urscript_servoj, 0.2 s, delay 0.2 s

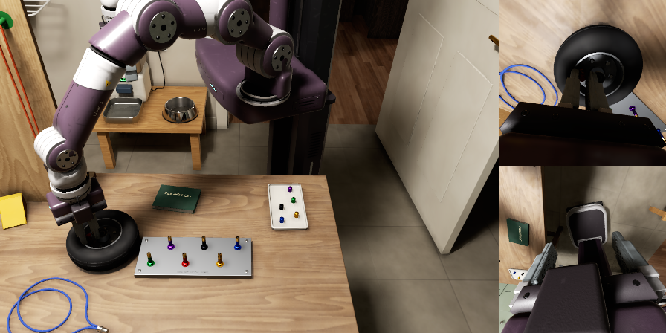R joints -33 6 20 105 0 50 33, 350 -1 237, 0 0 -100, 0 -100 0, 94. L joints 20 48 18 71 0 42 81, 516 356 60, 0 0 -100, -98 -19 0, 15. Torso joints 702. Base. Camera 427 1013 747, -29 -70 -65, -93 36 2
servoj([-0.5759, 0.1032, 0.3417, 1.8334, -0.0009, 0.8641, 0.5763]) # right
rq_move(0) # right
servoj([0.3509, 0.8390, 0.3216, 1.2472, 0.0037, 0.7358, 1.4125]) # left
rq_move(213) # left
set_torso([0.702])
set_base([0.000, 0.000, 0.0000])

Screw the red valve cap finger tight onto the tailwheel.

servoj([0.3476, 0.8384, 0.3223, 1.2451, -0.0033, 0.7372, 1.7898]) # left
set_base([0.000, 0.000, 0.0002])
